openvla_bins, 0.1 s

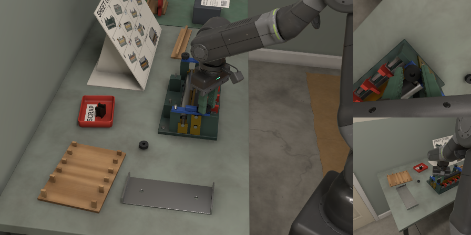R 84 -31 1298, -6 77 63, -68 43 -60, 29. Base. Camera 901, 5 -78 -63

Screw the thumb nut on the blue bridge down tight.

128 128 128 128 127 128 35 128 128 128
